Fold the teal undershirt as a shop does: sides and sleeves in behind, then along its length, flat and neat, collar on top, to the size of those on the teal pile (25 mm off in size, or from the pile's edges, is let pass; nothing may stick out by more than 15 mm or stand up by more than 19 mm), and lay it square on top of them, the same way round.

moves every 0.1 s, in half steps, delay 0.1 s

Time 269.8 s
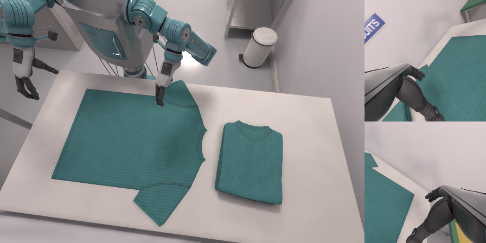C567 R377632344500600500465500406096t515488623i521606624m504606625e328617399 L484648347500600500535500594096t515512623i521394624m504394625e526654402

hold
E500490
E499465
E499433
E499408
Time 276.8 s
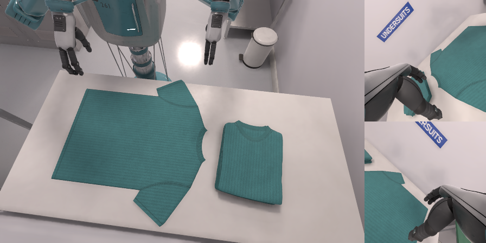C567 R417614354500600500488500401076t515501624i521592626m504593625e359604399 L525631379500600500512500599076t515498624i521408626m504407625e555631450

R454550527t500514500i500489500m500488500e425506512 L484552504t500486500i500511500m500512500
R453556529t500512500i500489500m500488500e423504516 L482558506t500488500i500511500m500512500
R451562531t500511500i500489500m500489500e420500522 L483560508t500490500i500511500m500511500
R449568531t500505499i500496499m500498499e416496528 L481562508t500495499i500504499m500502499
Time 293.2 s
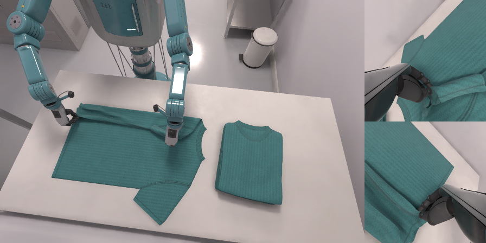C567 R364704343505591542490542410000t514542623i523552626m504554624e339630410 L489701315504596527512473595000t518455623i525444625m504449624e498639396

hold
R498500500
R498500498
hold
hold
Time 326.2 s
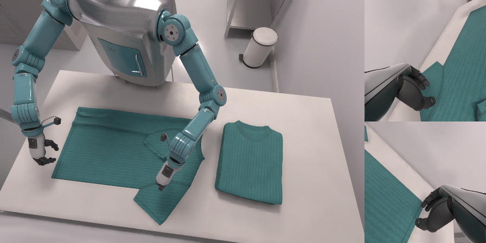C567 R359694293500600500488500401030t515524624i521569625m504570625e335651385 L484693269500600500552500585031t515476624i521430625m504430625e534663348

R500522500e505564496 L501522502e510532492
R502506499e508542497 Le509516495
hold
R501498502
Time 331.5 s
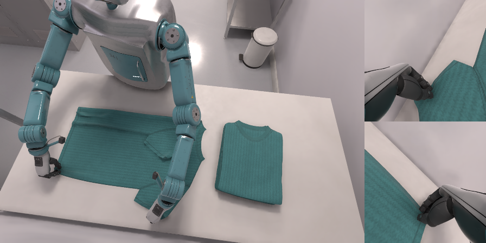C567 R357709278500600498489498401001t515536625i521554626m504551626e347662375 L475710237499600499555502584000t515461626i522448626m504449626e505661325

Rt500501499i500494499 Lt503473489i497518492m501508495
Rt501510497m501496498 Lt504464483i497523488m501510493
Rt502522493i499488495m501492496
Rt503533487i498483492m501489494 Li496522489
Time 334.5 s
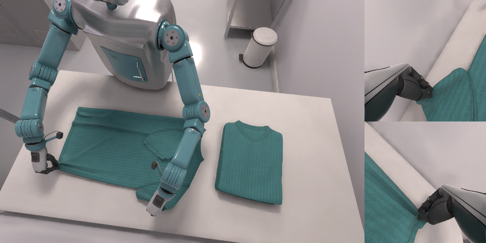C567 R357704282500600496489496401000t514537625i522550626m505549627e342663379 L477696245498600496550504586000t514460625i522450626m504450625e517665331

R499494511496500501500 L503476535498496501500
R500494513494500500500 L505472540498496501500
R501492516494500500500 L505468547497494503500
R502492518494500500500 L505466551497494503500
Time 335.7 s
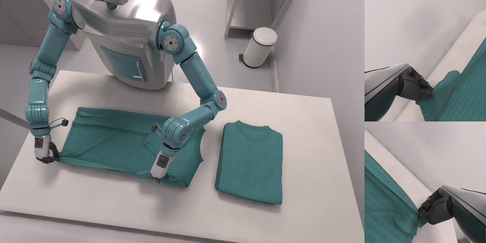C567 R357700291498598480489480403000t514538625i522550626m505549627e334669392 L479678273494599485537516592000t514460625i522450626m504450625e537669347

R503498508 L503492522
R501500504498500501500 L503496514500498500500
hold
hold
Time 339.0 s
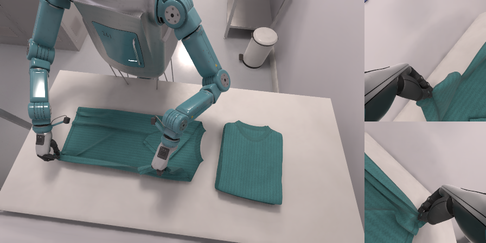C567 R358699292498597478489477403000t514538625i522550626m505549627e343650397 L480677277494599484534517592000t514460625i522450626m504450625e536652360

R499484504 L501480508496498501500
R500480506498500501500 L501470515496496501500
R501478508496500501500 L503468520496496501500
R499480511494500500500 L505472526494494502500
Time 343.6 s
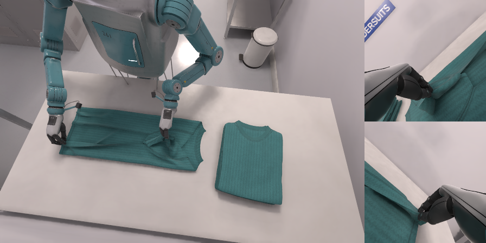C567 R359701310495591458490458410000t514538625i522550626m505549627e341661421 L482694317496594466511534593000t512457625i522452625m504449626e536664410

R498508507 L505518515500496500500e496494520
R498510507 L505522520500496500500
R498512507 L507524521500496500500
R499516509 L507526521500496500500
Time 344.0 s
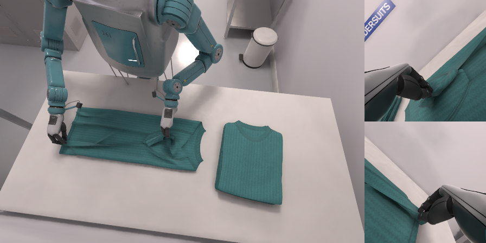C567 R359703311495591458490457410000t514538625i522550626m505549627e341661423 L483698321497594466509534594000t512457625i522452625m504449626e535663415

R498514507 L506526519500496500500
R500512506 L506524517500494500500
R499510504 L506520511
R499510504 L505514509500496500500
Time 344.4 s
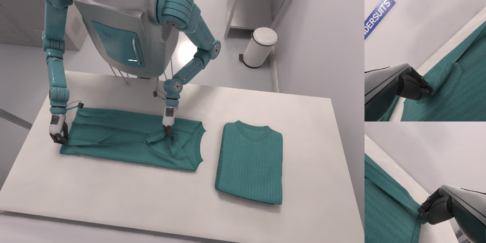C567 R359706313495590458490457410000t514538625i522550626m505549627e342662424 L484704324498594466505534594000t512457625i522452625m504449626e533662421

L502508506
hold
hold
Lm501512493
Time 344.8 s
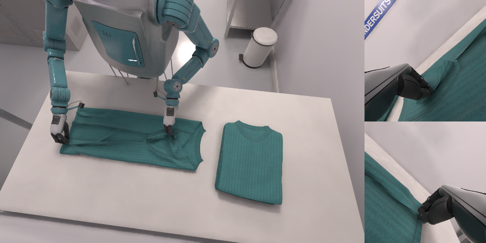C567 R359707313495591458490457410000t514538625i522550625m505549627e342662424 L485705325498594465504535594000t513452623i521456623m504447627e532662422

Lt506475487
hold
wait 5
R499500498
R499494496503500501500 L499500498502500499500
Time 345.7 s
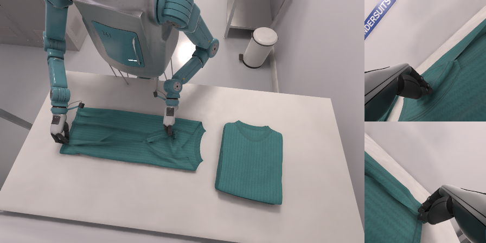C567 R359707313495591458490457410000t514538625i522550625m505549627e342662424 L485705325498594466504534594000t513451623i521455624m505448627e532663422

R500488494504500501500 L499498498504500499500
R499486490504500499500 L499496498508500499500
R498484488506500498500 L499496498511500501500
R497490486508500499500 L499496498513500500500
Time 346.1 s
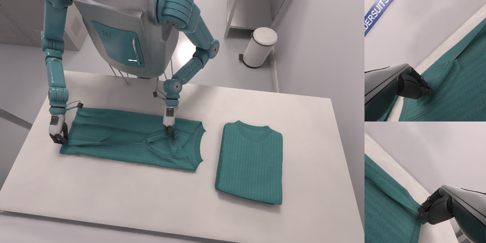C567 R359705312496592460490460409000t514538625i522550625m505549627e340660421 L485705325499595470504530595000t513451623i521455624m505448627e533663419

R499494484508500499500 L499496498513500500500
R499502484508500499500 L497496499513500500500
R499506485508500499500 L497496499511500501500
R498508488508500499500 L500496500508502499500
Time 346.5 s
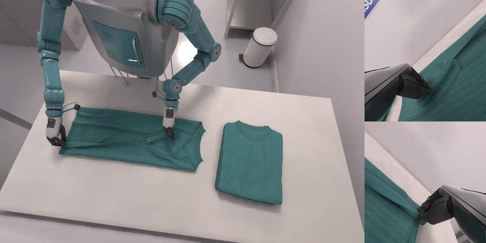C567 R358704309496594466489466407000t514538625i522550625m505549627e340658416 L484704325499598478504522598000t513451623i521455624m505447627e534664414

R499508490506500500500 L500498500506502500500
R500506494 L499498498504500499500
hold
hold
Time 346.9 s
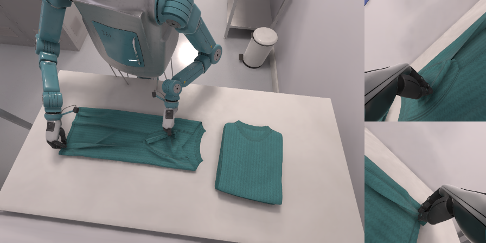C567 R358706307496595469489469405000t514538625i522550625m505549627e340657414 L484704325499598482504518598000t513451623i521455624m505447627e535664412

hold
hold
R501500502502500499500 L501500502503500501500
R501500502506500500500t504526488i498487493m500493494 L499500503504498501500t505484492i498510495m499508495
R501500502508500499500t502508496i499502498m499507499 L499500503506498500500t503503499i500493501m499496498
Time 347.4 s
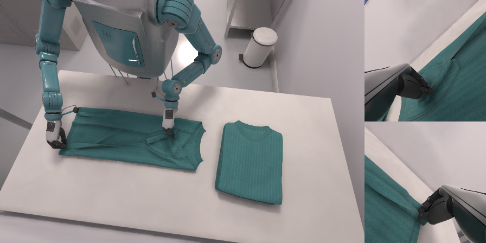C567 R358706307496595470489470405000t514538625i522550625m505549627e340657413 L484703325499599483504517599000t513451623i521455624m505447627e535664412

R501500504512500498500t501491499i500515500m499515499 L499502504508496499500t503516501i500482502m499486498
R500500506514500497500t501486500i499517501m500513500e489484485 L501500504509496501500t503523503i500479502m500487500
R499500504515500499500t501483501i498517501m500514500 L499500504511496501500t503523503i500481502m500489500
R501502504515500499500t500492500i498508500m500507500 L499500504511496501500i500490500
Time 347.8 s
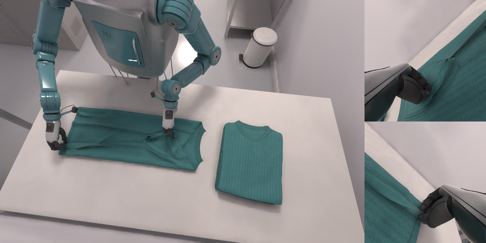C567 R358706308497597477489477403014t515533624i523562625m504562625e339655411 L484704326499599488502512599007t514461623i521442625m504437625e534665410

R503500503514500497500t500498500i499502500 L498500505511496501500e499504484
R502500506512500498500i500499500 L499498504510496499500
R502498506513500500500 L499500504508496499500
R501500504510500499500i500499500 L501500502506498500500
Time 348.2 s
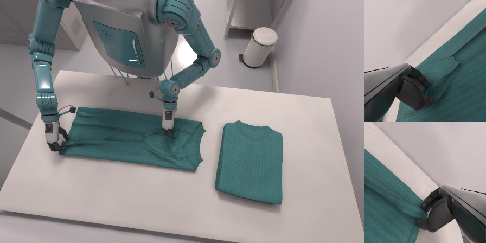C567 R359706310499599488489488401029t515525624i521569626m504569625e338652408 L484704328500600497499503600028t515474624i521432625m504432625e533666407

R500500500508500499500 L500500500504498501500
hold
hold
hold
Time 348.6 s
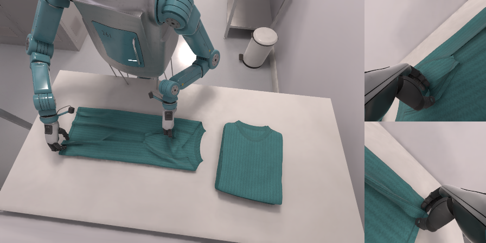C567 R359706310499600493489493401028t515525624i521568626m504569625e338652406 L484704328500600499497501600028t515474624i521432625m504432625e532666406

hold
R501500502504500499500 L501502502504500501500
R501500504510500499500 L501504504508500499500
R501500504515500499500 L502504506510500499500
R502502506518500498500 L501506508513500500500
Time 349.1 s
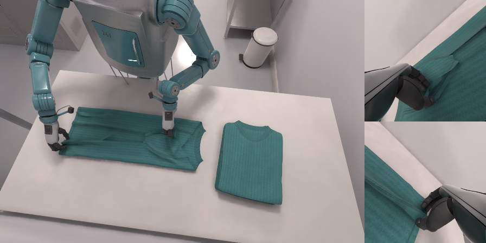C567 R359706311500600496489496401028t515525624i521568626m504569625e338651405 L484704328500600502497498600028t515474624i521432625m504432625e532666405

R501502510523500499500 L501506510515500501500
R504500511523500499500 L503506514515500501500
R505502515515500499500 L503504516
R503502520 L503502520
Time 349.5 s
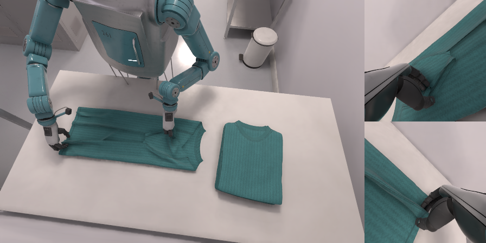C567 R360706313501599513489513401028t515525624i521568626m504569625e339648401 L485705332500599513497487599028t515474624i521432625m504431625e532666404

R500502525 L503502522
R502500525 L504502524
R502500525 L505502521
R501500523 L505502520
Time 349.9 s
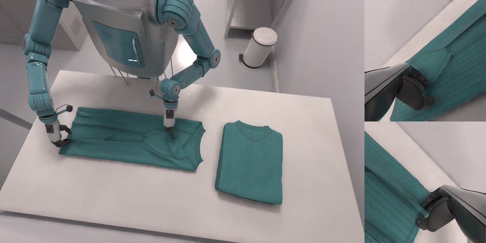C567 R361707319501599513489513402028t515525624i521568626m504569625e337650405 L485706336500599513497487599028t515474624i521432625m504431625e534665408

R500500519 L504500518
R501500515 L503500514
R501500510
hold
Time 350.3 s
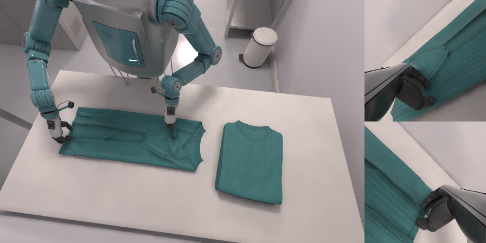C567 R361707322501599513489514402028t515525624i521568626m504569625e335650408 L486706340500599513497487599028t515474624i521432625m504431625e535664411

R500500500
hold
R500498500 L501498502
R501490502497500499500e490492501 L504486505498502501500
R500478506496500499500 L509470508496504499500
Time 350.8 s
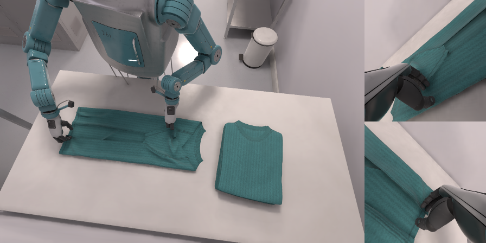C567 R361706323501599513489513402028t515525624i521568626m504569625e335649408 L486705340499599513497487599028t515474624i521432625m504431625e535664412

R499468511494500500500 L513462508494506500500
R498464513494498500500 L516462503492508501500
R494460513494494500500 L513476500
R492458509494490500500
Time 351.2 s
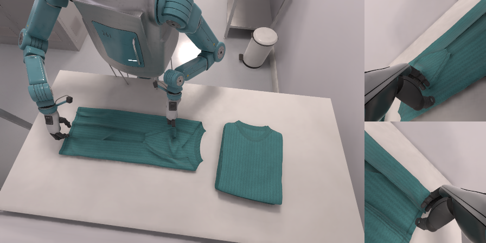C567 R361700325501600509490509401028t515525624i521568626m504569625e332648411 L489699341500600509501491600028t515474624i521432625m504432625e539661413

R495472504
R498490501500496500500
hold
hold
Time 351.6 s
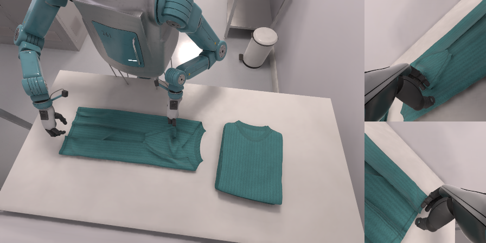C567 R360694326500600507495507400028t515525624i521568626m504569625e329646412 L490698341500600508502492600028t515474624i521432625m504432625e540660413

L509494490498504501500
L520488478496510499500
L532482470496516499500
L539480466494520500500
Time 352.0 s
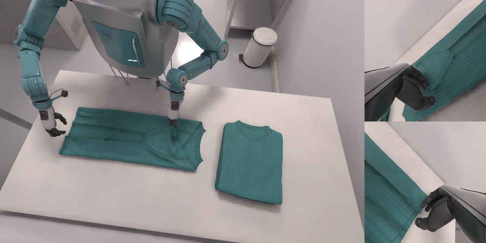C567 R360695326500600507495507400028t515525624i521568626m504569625e329646412 L492696338500600506507494600028t515474624i521432625m504432625e545657411

L548478462492522501500
L557476462492524501500
L566476465494528502500
L572478469498532501500
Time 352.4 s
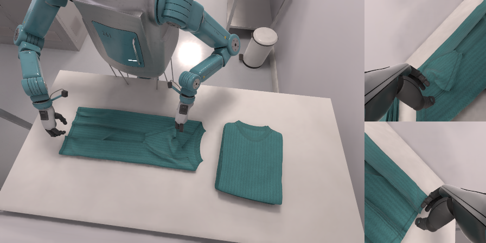C567 R360695326500600507495507400028t515525624i521568626m504569625e329646412 L503691329500600501524499597028t515474624i521432625m504431625e557644408

L574478470500532500500
L574480470500532500500
L573482471500532500500e523454494
L569484474500530500500e507486496
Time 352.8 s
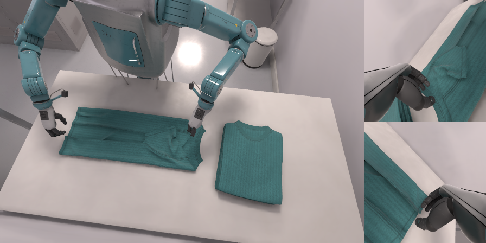C567 R360695326500600507495507400028t515525624i521568626m504569625e329646412 L519686322500600501547499588028t515474624i521432625m504431625e566629405

L562486477500526500500e500504494
L555490481500524500500
L545492485500520500500
L534494488500514500500
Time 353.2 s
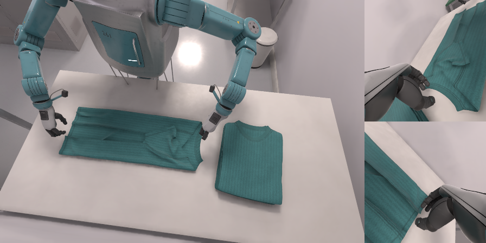C567 R360695326500600507495507400028t515525624i521568626m504569625e329646412 L532684317500600500562500578028t515474624i521432625m504431625e566628403

L519498494500508500500
hold
L500500500
hold
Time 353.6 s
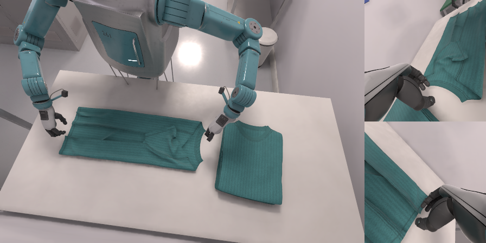C567 R360695326500600507495507400028t515525624i521568626m504569625e329646412 L535683316500600500566500575028t515474624i521432625m504431625e566628402

L498500501t500498500i500502500m500502500
L488500502t500492500i500507500m500508500
L477502506t501498500i500502500m500501500
L465504508500498500500t501489498i499506499m501503499
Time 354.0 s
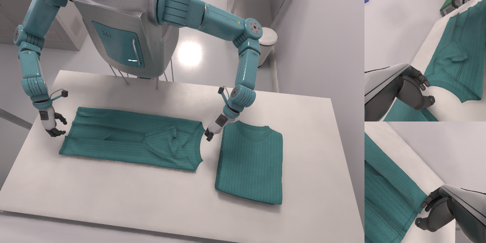C567 R360695326500600507495507400028t515525624i521568626m504569625e329646412 L534683316500600500566500575023t515472624i521435625m504434625e566628402

L457504510500496500500t500498500i500503500m500504500
L453506510t500498501m500504501
L447510512500498500500t500500501i500503500m500504500
L443514511498496501500i500502500m500501500
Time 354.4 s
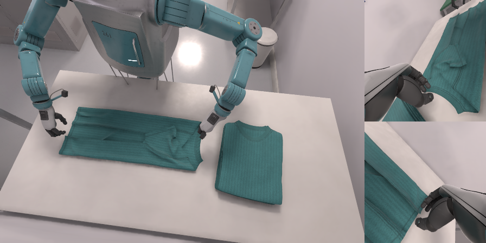C567 R360695326500600507495507400028t515525624i521568626m504569625e329646412 L524684319500600500565500576013t515467624i521439625m504439626e566629402

L441518514500496500500t501490497i499507498m500504498
L441522514500496500500t500498500i500500501m500502500
L441526514500496500500t500496499i500501500m500501500
L443530513498496501500t501491497i500505498m500503499
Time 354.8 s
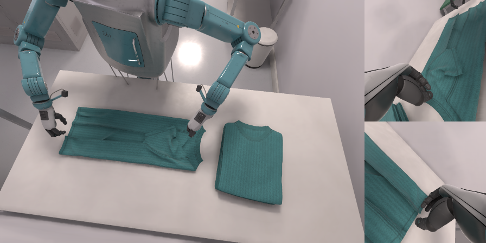C567 R360695326500600507495507400028t515525624i521568626m504569625e329646412 L512689322501600500562499578005t516462623i521443625m504442625e565632400

L446532514498496501500t500501500i500501500m501500500
L448532514501496502500t500498499i500503499m500501499
L451532512501496502500t499505502i500497501m500499501
L459536510t499505502i500497501
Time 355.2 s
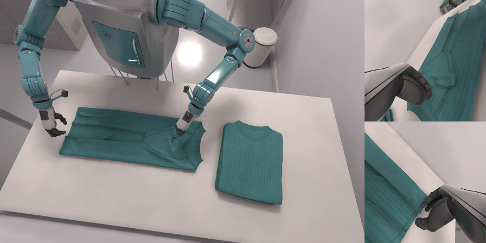C567 R360695326500600507495507400028t515525624i521568626m504569625e329646412 L500696325500600500560500580000t516459622i521446624m504443624e560640398

L463538510
L469538508
L473536507
L479534507
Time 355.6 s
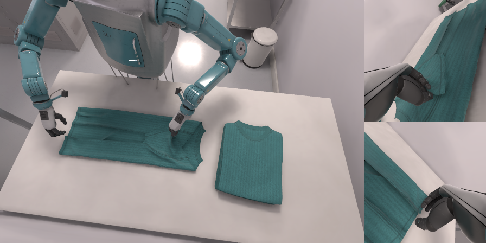C567 R360695326500600507495507400028t515525624i521568626m504569625e329646412 L493704327500600500559500580007t515464624i521442625m504442625e555648399

L485528505
L492514503
hold
hold
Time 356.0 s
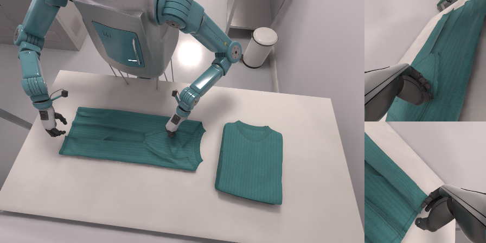C567 R360695326500600507495507400028t515525624i521568626m504569625e329646412 L490708328500600500559500580007t515464624i521442625m504442625e553650400

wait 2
L499500503
L496500508
L494500513t501500500
L493500515
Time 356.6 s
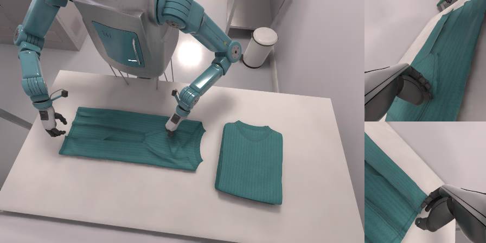C567 R360695326500600507495507400028t515525624i521568626m504569625e329646412 L490708329500600500559500580007t515464624i521442625m504442625e553651401

L493500517
L493500517
L494502513
L495502510t499500500
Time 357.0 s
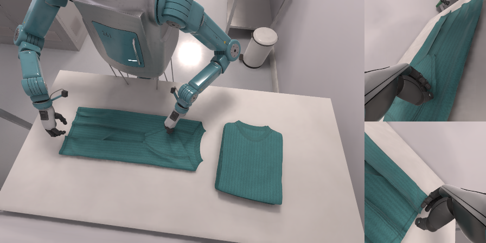C567 R360695326500600507495507400028t515525624i521568626m504569625e329646412 L488708333500600500559500580007t516464624i521442625m504442625e552651404

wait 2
L500500500
hold
R501500502t500497500i500503500m500502500 L500496500t500503500i500497500m500497500
R506494504498494501500t500495500i500505500m500505500 L497482497500502500500t500509500i500492500m500491500
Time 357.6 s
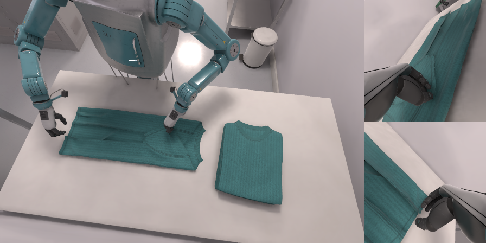C567 R360695326500600507495507400028t515525624i521568626m504569625e329646413 L488708333500600500559500580007t515464624i521442625m504442625e552651404

R511490509497488499500 L495466491500504500500t500514500i500487500m500486500
R519486513497482499500 L491460486500508500500t500513500i500488500m500487500
R522484514497478499500 L488462483500510500500i500492500
R527480516496474499500 L480468477500514500500m500497500
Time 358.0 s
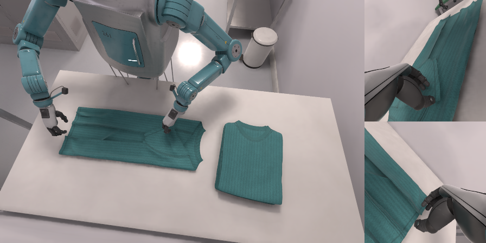C567 R362693327500600505502505400037t515521624i521573626m504573625e327645414 L487702332500600500562500579031t515476624i521430625m504430625e553650401

R530480519496470499500 L474472473500518500500
R533484523496466499500 L466474469500520500500
R537490523495464498500 L457474466500520500500
R540494524497464497500 L447476463500522500500
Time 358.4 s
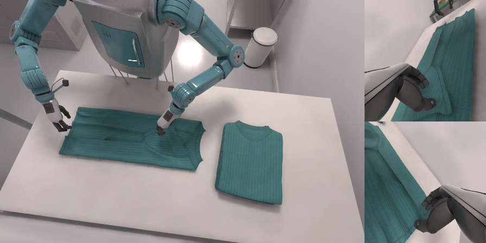C567 R368689331499600502524502403038t515520624i521573626m504574625e325643416 L481696326500600500571500570038t515480624i521427625m504427625e554648389

R542498524499462498500 L438476460500524500500
R544500523500460500500 L429480459500524500500
R544500523500462500500 L422482457500522500500
R544500525500462500500 L415486455500522500500
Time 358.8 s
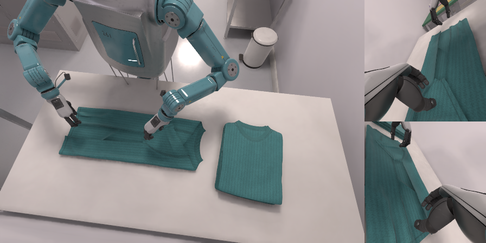C567 R377688336500600500550500414038t515520624i521573626m504574625e324642416 L468691318501600500582499557038t515480624i521427625m504427625e545652373

R544500523500464500500 L411488456501522502500
R541500522502466499500 L412490458499520503500
R539500521501468497500 L414492459498518501500
R536500517499472498500 L419494462498516501500
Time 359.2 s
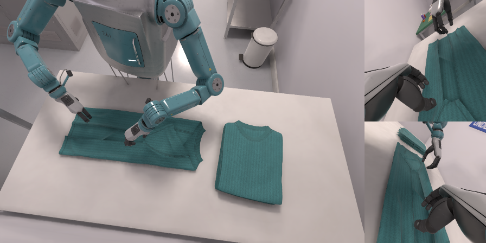C567 R388688341500600500574500432038t515520624i521573626m504574625e325642413 L447689308500600501591500542038t515480624i521427625m504427625e524656356

R530500515500476500500 L427496466498514501500
R525500512500480500500 L437498471500512500500
R520500510502484499500 L450498477500510500500
R511500507 L473498488
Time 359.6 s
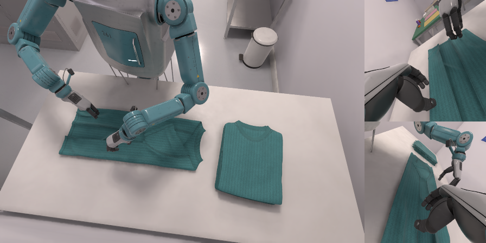C567 R393688344500600500583500445038t515520624i521573626m504574625e327642411 L434688302501600500594499534038t515480624i521427625m504427625e512656349

R503500503500498500500 L490500497
R500500500
hold
hold
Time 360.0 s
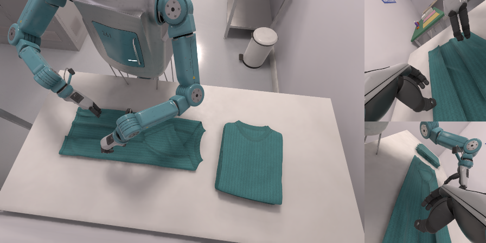C567 R395688345500600500585500448038t515520624i521573626m504574625e327642410 L430688301500600500595499532038t515480624i521427625m504427625e508655347

hold
B501496500
B504485500
B507469500
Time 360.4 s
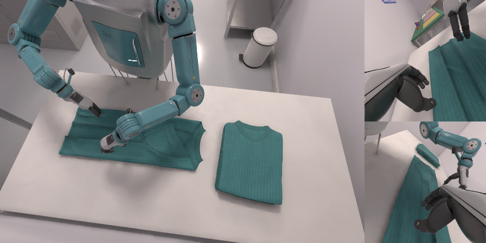C567 R394688345500600500585500448038t515520624i521573626m504574625e325642410 L429688301500600500595500532038t515480624i521427625m504427625e506655348

B510456500
B512450500
B512451500
B510458500
